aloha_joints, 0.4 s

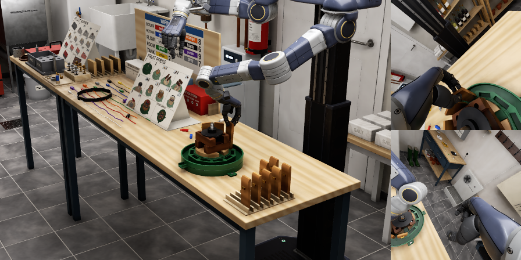R joints 62 91 -72 103 87 -71 11, 500 -212 433, 0 0 -100, 86 50 0, 28, tips 15 17 125, 15 77 125, 6 44 74, -10 40 66, -21 39 60. L joints -4 68 -97 58 110 -88 -125, 349 -66 161, -1 -10 -99, 100 -4 -1, 7, tips 15 -36 124, 23 -58 125, 6 -57 126, -10 -43 56, -22 -42 51. Torso joints 788. Base. Camera 1618 1647 979, -50 -78 -37, -84 54 -1
[-0.078, 1.195, -1.689, 1.008, 1.924, -1.532, -2.179, 0.07, 0.015, -0.036, 0.124, 0.023, -0.058, 0.125, 0.006, -0.057, 0.126, -0.010, -0.043, 0.056, -0.022, -0.042, 0.051, 1.086, 1.580, -1.263, 1.792, 1.526, -1.235, 0.192, 0.29, 0.015, 0.017, 0.125, 0.015, 0.077, 0.125, 0.006, 0.044, 0.074, -0.010, 0.040, 0.066, -0.021, 0.039, 0.060, 0.788, 0.000, 0.000, 0.000]

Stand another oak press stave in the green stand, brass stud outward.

[-0.123, 1.190, -1.692, 0.963, 1.918, -1.538, -2.167, 0.00, 0.015, -0.055, 0.117, 0.022, -0.049, 0.122, 0.005, -0.046, 0.121, -0.010, -0.044, 0.056, -0.021, -0.041, 0.051, 1.087, 1.580, -1.263, 1.792, 1.526, -1.235, 0.192, 0.29, 0.015, 0.017, 0.125, 0.014, 0.076, 0.125, 0.006, 0.043, 0.075, -0.010, 0.040, 0.066, -0.021, 0.039, 0.060, 0.788, 0.000, 0.000, 0.000]
